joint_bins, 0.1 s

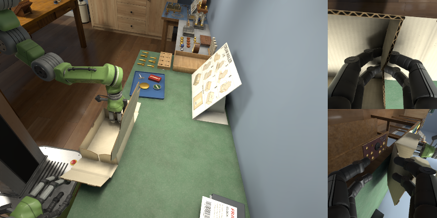R joints 43 -15 46 59 118 -145 -59, 429 -244 851, 28 84 -46, -11 51 86, 44, tips 18 -30 146, 18 30 146, -18 28 146, -18 -29 146. L joints -12 -5 54 59 46 -130 -32, 521 103 840, 6 0 -100, 2 100 0, 0, tips 18 6 145, 18 -5 145, -18 -3 144, -18 8 143. Torso joints 702. Base. Camera 716 -443 1495, 1 71 -70, 99 10 12

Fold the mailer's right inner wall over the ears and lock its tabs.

116 131 133 132 131 122 152 0 128 139 123 128 114 120 128 114 120 128 142 120 128 128 128 128 128 128 128 0 128 128 128 128 128 128 128 128 128 128 128 128 127 128 128 128
